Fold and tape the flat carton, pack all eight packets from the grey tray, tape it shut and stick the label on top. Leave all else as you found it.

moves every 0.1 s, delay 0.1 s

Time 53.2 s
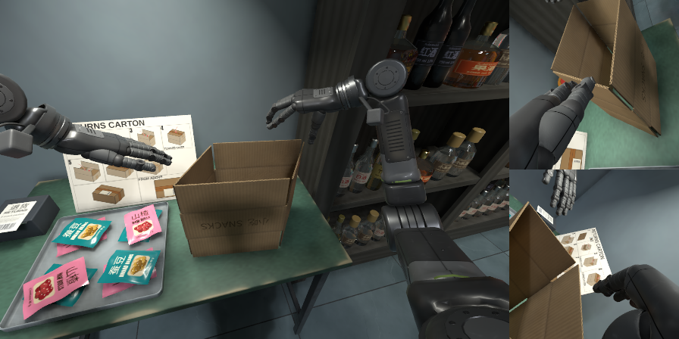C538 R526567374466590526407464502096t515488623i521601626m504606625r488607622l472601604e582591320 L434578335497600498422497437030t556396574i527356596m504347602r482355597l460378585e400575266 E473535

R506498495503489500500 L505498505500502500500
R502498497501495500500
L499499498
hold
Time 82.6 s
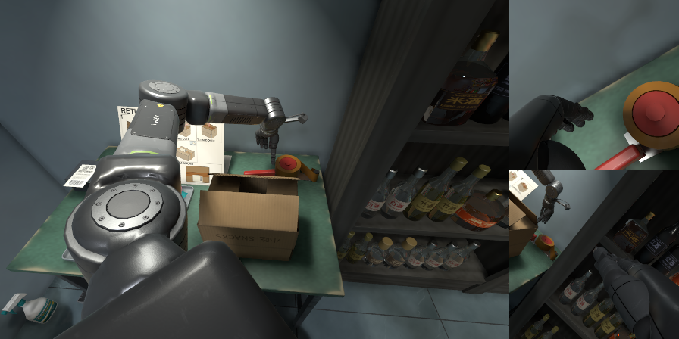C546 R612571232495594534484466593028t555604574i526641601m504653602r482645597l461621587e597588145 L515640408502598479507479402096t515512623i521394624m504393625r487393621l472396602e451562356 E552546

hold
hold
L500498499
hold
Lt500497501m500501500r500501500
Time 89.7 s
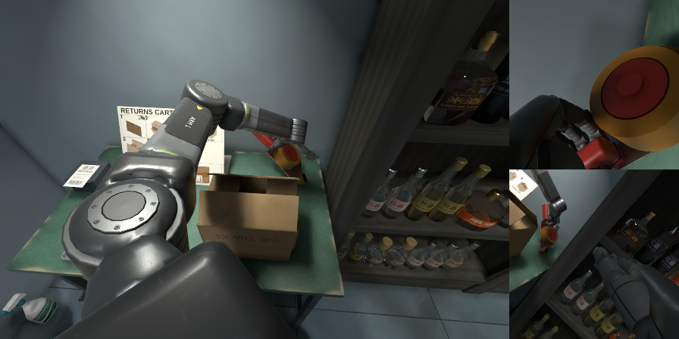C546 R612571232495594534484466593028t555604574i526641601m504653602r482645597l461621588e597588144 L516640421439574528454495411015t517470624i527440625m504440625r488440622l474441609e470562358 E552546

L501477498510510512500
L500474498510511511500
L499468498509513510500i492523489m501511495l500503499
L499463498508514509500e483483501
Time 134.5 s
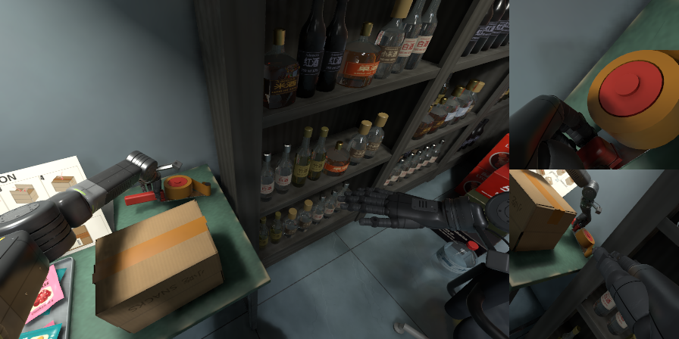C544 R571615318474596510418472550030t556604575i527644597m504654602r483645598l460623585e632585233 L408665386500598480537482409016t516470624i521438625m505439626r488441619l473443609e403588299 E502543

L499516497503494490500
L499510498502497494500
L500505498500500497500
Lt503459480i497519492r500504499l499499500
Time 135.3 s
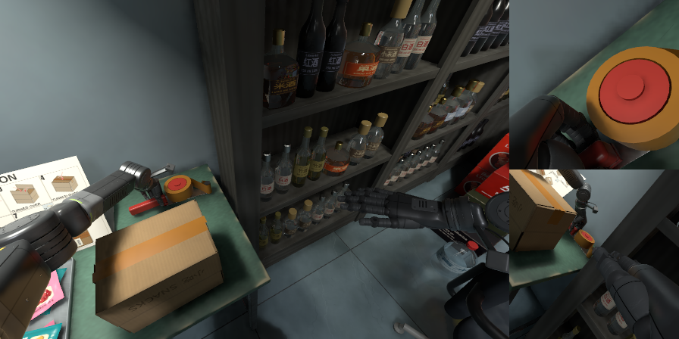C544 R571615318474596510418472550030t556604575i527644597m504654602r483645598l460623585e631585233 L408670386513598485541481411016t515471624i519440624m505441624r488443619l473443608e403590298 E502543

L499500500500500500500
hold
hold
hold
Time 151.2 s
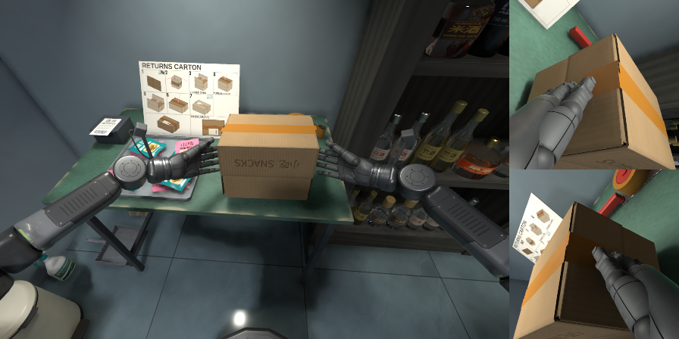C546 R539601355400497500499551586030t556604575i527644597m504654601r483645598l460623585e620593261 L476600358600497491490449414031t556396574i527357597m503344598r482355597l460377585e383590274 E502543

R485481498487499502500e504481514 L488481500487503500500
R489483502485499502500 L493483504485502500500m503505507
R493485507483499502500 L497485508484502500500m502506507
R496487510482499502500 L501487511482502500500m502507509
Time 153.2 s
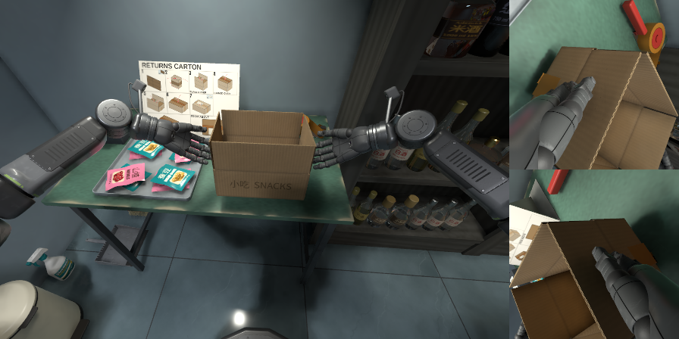C547 R535589363400496504498588547030t556604575i527644597m504654602r483645598l460623585e617579277 L472589367600496492492412454029t556396574i527357597m504347602r482355597l460377585e387575288 E502543

Rm501493507 Lm501506506
Lm501504505
hold
Rm500494507
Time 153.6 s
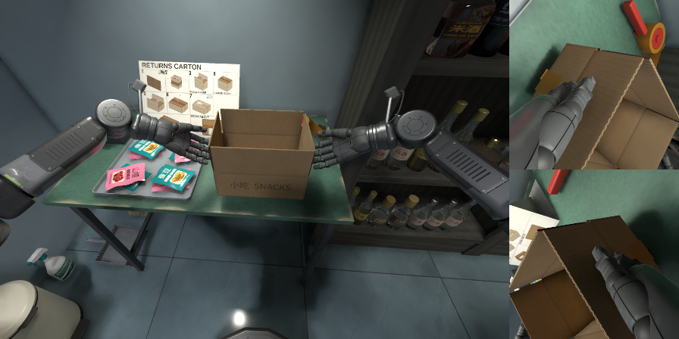C547 R535589363400496504498588547029t556604575i527644597m505653602r483645598l460623585e617579277 L472589367600496492492412454030t556396574i527357597m504346601r482355597l460377585e387575288 E502543

Rm500494507
hold
Rm500494506
hold
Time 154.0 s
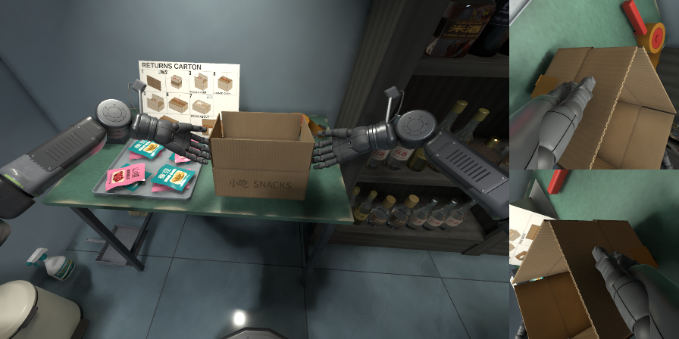C547 R535589363400496504498588547030t556604575i527644597m504653603r483645598l460623585e617579277 L472589367600496492492412454030t556396574i527357597m504346601r482355597l460377585e387575288 E502543

Lm501507507
hold
Rm501495506 Lm501507507
hold
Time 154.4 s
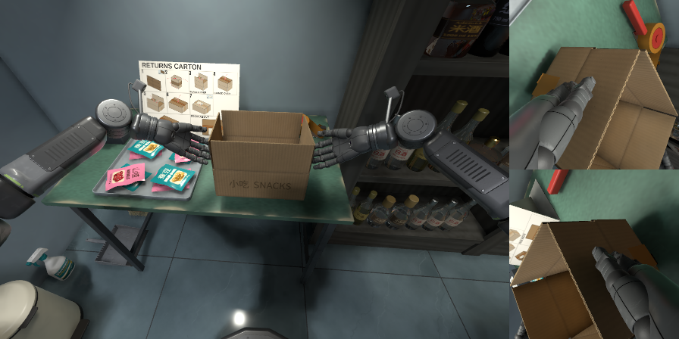C547 R535589363400496504498588547030t556604575i527644597m504653602r483645598l460623585e617579277 L472589367600496492492412454029t556396574i527357597m505347602r482355597l460377585e387575288 E502543

hold
Lm500506507
hold
hold
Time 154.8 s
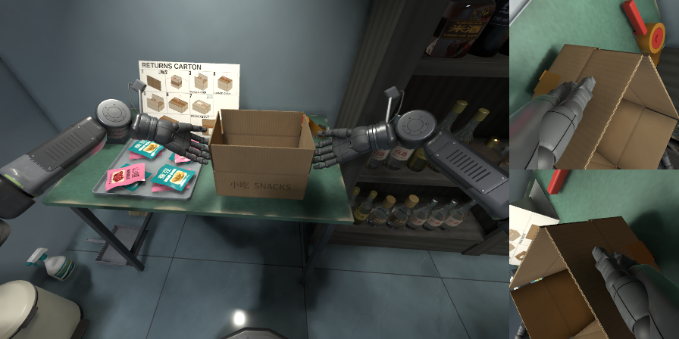C547 R535589363400496504498588547030t556604575i527644597m504654602r483645598l460623585e617579277 L472589367600496492492412454029t556396574i527357597m505347602r482355597l460377585e387575288 E502543

hold
Rm500494506 Lm500506506
hold
hold
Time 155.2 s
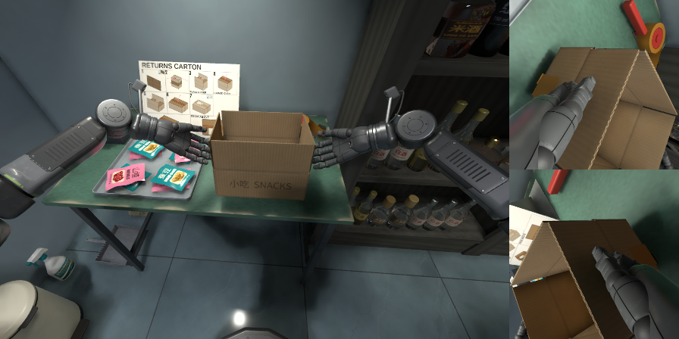C547 R535589363400496504498588547030t556604575i527644597m504654602r483645598l460623585e617579277 L472589367600496492492412454029t556396574i527357597m504347602r482355597l460377585e387575288 E502543

hold
Lm501506506
Rm501494506
hold
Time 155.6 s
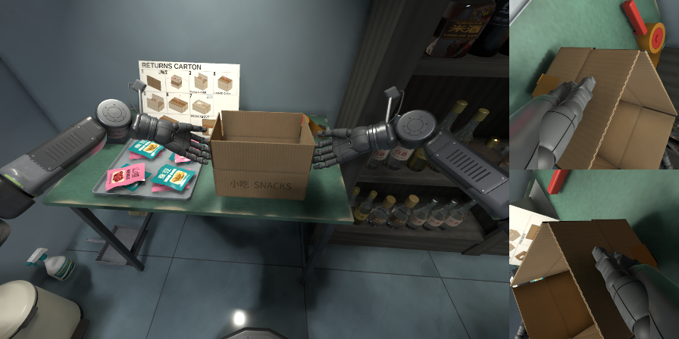C547 R535589363400496504498588547030t556604575i527644597m504654601r483645598l460623585e617579277 L472589367600496492492412454029t556396574i527357597m504347602r482355597l460377585e387575288 E502543

hold
hold
hold
hold
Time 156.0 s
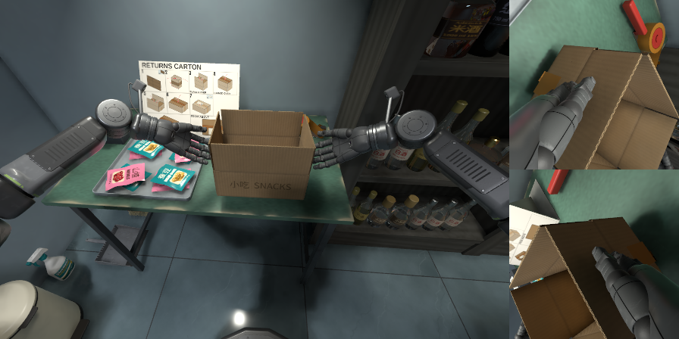C547 R535589363400496504498588547030t556604575i527644597m505653602r483645598l460623585e617579277 L472589367600496492492412454029t556396574i527357597m504347602r482355597l460377585e387575288 E502543

Lm501505506
Rm500494507
hold
Lm500506506
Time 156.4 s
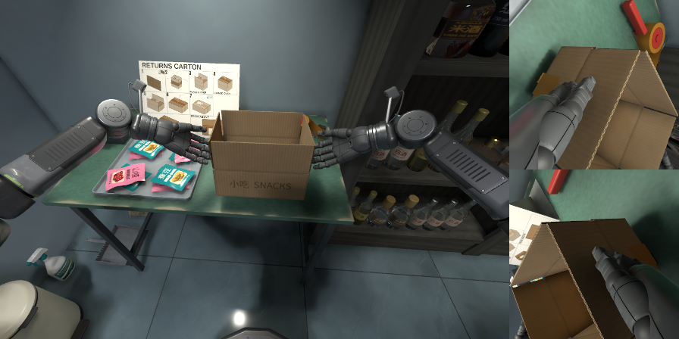C547 R535589363400496504498588547030t556604575i527644597m504654602r483645598l460623585e617579277 L472588367600496492492412454030t556396574i527357597m505346602r482355597l460377585e387575288 E502543

Lm500505506
Lm500506506
hold
Lm500505506
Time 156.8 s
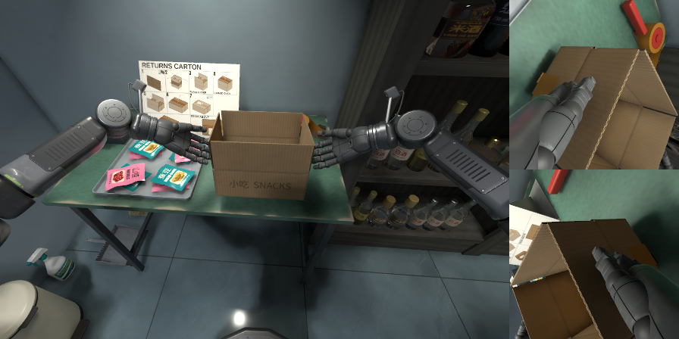C547 R535589363400496504498588547030t556604575i527644597m504653602r483645598l460623585e617579277 L472589367600496492492412454030t556396574i527357597m504346601r482355597l460377585e387575288 E502543

Lm500506507
hold
Lm500505506
hold
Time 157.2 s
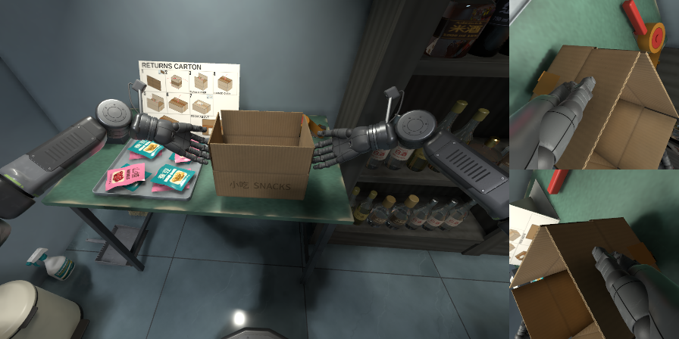C547 R535589363400496504498588547030t556604575i527644597m504653602r483645598l460623585e617579277 L472589367600496492492412454030t556396574i527357597m504345601r482355597l460377585e387575288 E502543

Rm501494506
Rm501494505 L503499498501501498500m501507507
R497503497502499502500 L502504496503501498500
R497509494505499502500 L502510494505501497500
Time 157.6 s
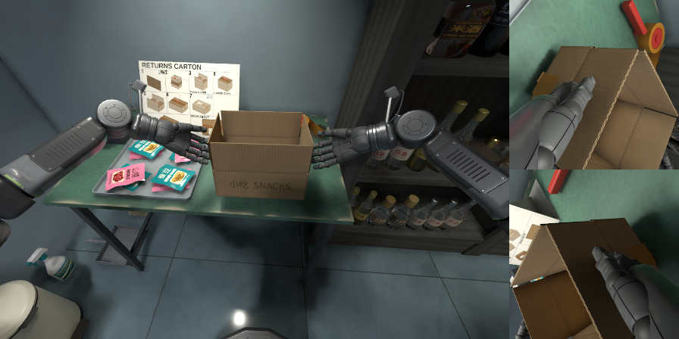C547 R535589363400495504498588548030t556604575i527644597m505653602r483645598l460623585e617579277 L472589367600496492492412452030t556396574i527357597m504346601r482355597l460377585e387576287 E502543

R497513492507499501500m500493507 L502513493506501497500m501508507
R497514492508499501500m500493507 L503513492507501497500
R497514493508499502500 L503514492508501498500
R497514493507498502500 L503515492507501498500m501508508
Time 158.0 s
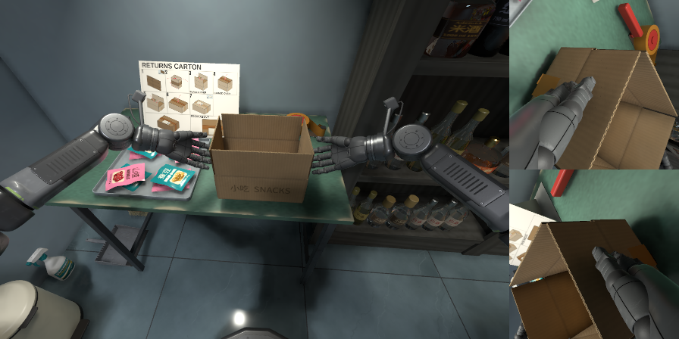C547 R535596360400496503499583556029t556604575i527644597m504652602r483645598l460623585e618583273 L472595364600496491492417444029t556396574i527357597m504348602r482355597l460377585e385580284 E502543

R496513493507498502500 L503514493507502498500m501508507
R496513493507499502500 L503513492507502497500m501507507
R496514492507499501500 L503513492507501497500m501507507
R496514492507499501500 L503514492507501497500m500506507
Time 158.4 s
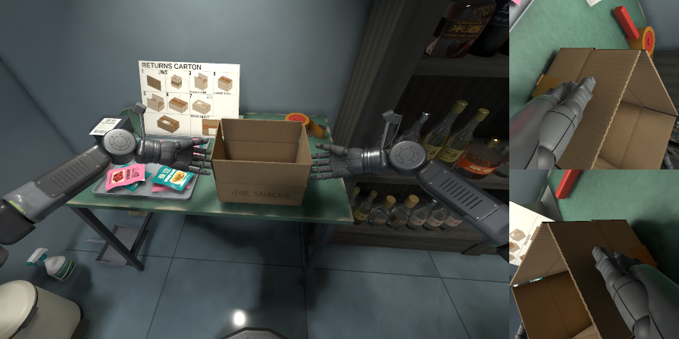C547 R535601359400496503499578563029t556604575i527644597m504652602r483645598l460623585e618586270 L472601363599496491491422438029t556396574i527357597m505348602r482355597l460377585e385583281 E502543

R496513493508499502500m501494507 L503514492508502498500
R498513493507498502500 L502514492507502498500m500507508
R505508494505498502500m501493508 L495508495
R513503495m501494507 L486502497502501497500m501506507
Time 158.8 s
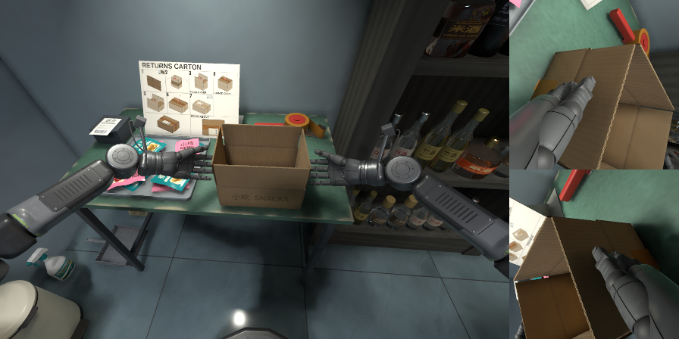C547 R535607356400497502499571570029t556604575i527644597m504652603r483645598l460623585e618590267 L471607360599497490491429431029t556396574i527357597m504348603r482355597l460377585e384587278 E502543

R519499497m501496504 L480498500501501498500m501504504
R522499498m500502498e506496493 L478500500m500497497
R515499498m499505494e505496496 L485499500m500494494
Rm499506494 Lm500494494
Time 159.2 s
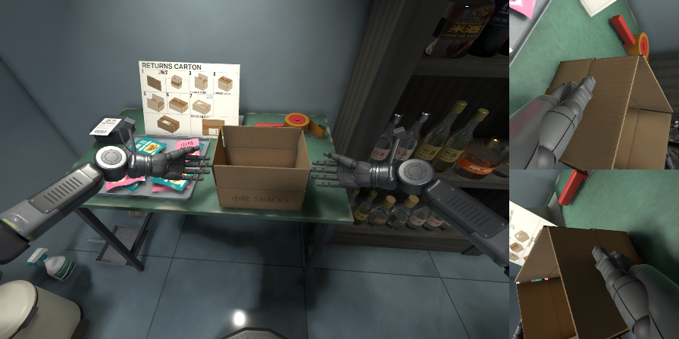C546 R543607356400495501497571571027t556604575i527644597m505649607r483645598l460623585e620591264 L464607361599495489489429430027t556396574i527357597m505352607r482355597l460377585e383588275 E502543

R501499499 Lm500496496
hold
hold
R514489493504498494500 L488489495504503505500e492487498
R527480487508496488500 L477481490508506510500
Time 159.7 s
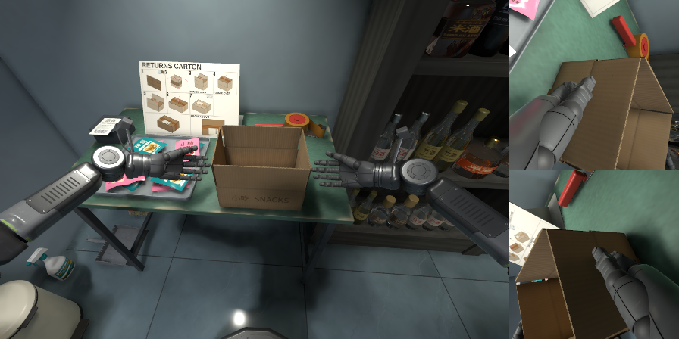C547 R544607355400495501497571571030t556604575i527644597m504654602r483645598l460623585e620590263 L463607360599495489489429430030t556396574i527357597m505346602r482355597l460377585e383588275 E502543

R533476485511495484500 L474477488510507513500
R528481485511494484500 L480483488509507514500
R524485488511494484500 L487488492509507514500
R519490490510494484500 L493494494510508513500
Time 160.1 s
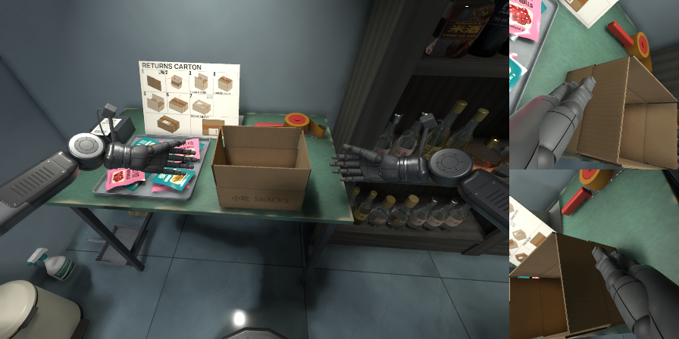C546 R555601350401514495505561579030t556604575i527644597m504654602r483645598l460623585e627581258 L454601357597513481493437423030t556396574i527357597m505346602r482355597l460377585e377580272 E502543

R516492491510494485500 L497498495510508513500
R515493492510494485500 L498498495510507513500
R514493491510494485500 L499498494509507513500
R514494491510494484500 L499499493509507513500
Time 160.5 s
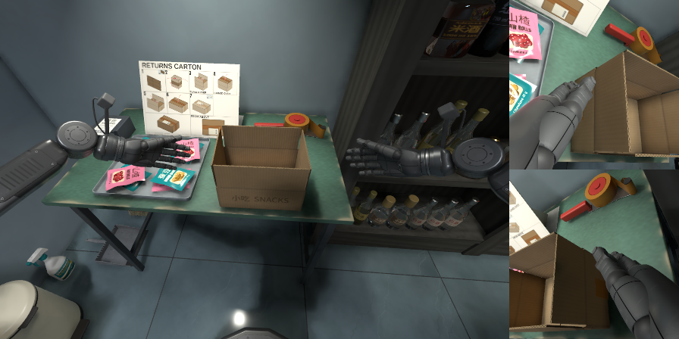C547 R562598346407537491510547588030t556604575i527644597m504654602r483645598l460623585e630575254 L452600354591534475496447415030t556396574i527357597m505346602r482355597l460377585e376576272 E502543

R514494490511494484500 L499499494509508513500
R514494491511494485500 L499499494510507513500
R513494491510495485500 L499498494510507513500
R513494491510495485500 L499499493510507514500
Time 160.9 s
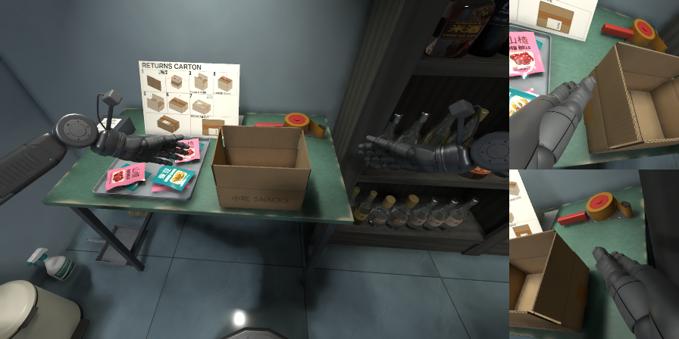C546 R569597343419557491511531595030t556604575i527644597m504654602r483645598l460623585e633570250 L451601352580553471496457410030t556396574i527357597m505346602r482355597l460377585e375573273 E502543

R513494490510494484500 L499499493509507514500
R513494490510494484500 L499499493509507513500
R513494490510494485500 L499499494509507513500
R513495490511494485500 L500499494509508513500
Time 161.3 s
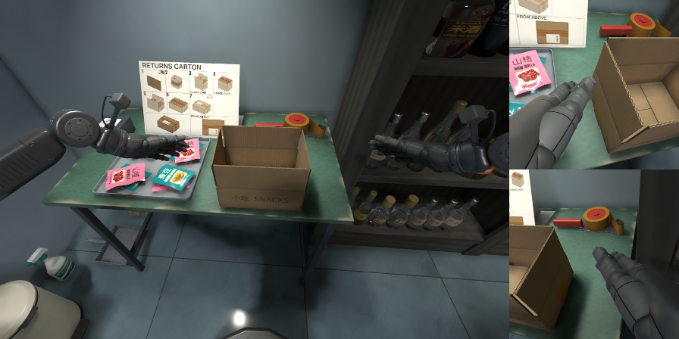C546 R575596340434575495509515599030t556604575i527644597m504654602r483645598l460623585e635566246 L450602349565571473494469405030t556396574i527357597m505346602r482355597l460377585e374571273 E502543

R513495490510495485500 L500500493509508513500
R513495490510495484500 L500500493510507513500
R513495490510494484500 L499500493510507513500
R513495490510494485500 L499500493510507513500e498493499
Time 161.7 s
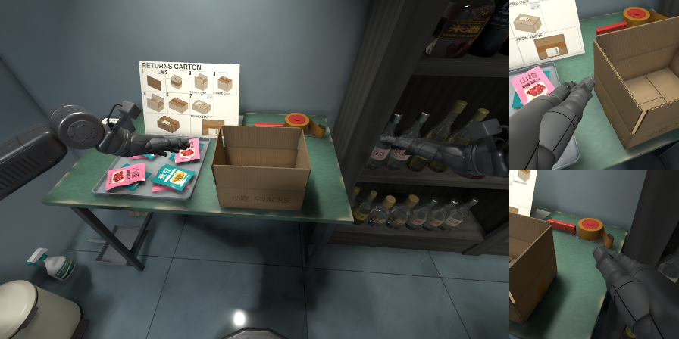C546 R581594336452588502503499600030t556604575i527644597m504654602r483645598l460623585e637560239 L449603347548585477489480403030t556396574i527357597m505346602r482355597l460377585e374569273 E502543

R513495490510494485500 L500500493509507513500
R513496490510495485500 L500500493509507513500
R512497490511495484500 L500501493509507514500
R512497490511494484500 L499501493510507514500
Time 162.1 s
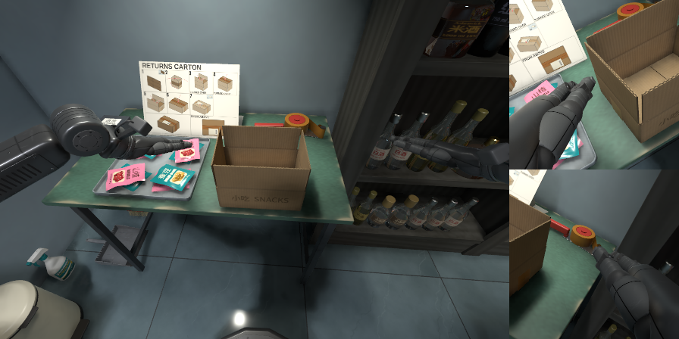C546 R588593332474596514492483598030t556604575i527644597m504654602r483645598l460623585e637551230 L448603345527595487481492402030t556396574i527357597m505346602r482355597l460377585e373567273 E502543

R513496490510494485500 L500501493510508513500
R512496490509495486500 L499501493509507512500
R508498493506497491500 L499500496505504508500
hold
